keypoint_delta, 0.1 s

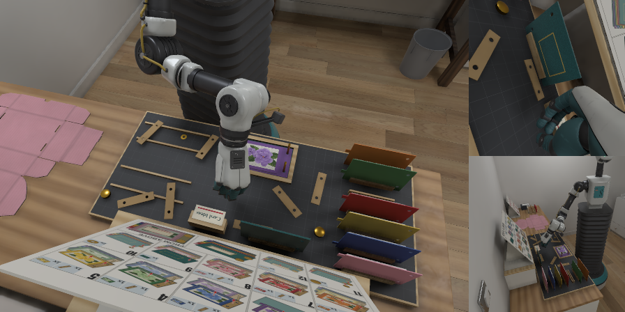R -33 649 322, -34 94 5, 22 13 -97, 4, tips 15 38 124, 24 56 125, 6 56 125, -10 40 66, -21 39 59. Base. Camera 725, -2 85 53, 100 3 0

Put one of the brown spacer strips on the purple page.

R511504503484496468490493470t500500500i500500500m500500500r500500500l500500500 B500500500
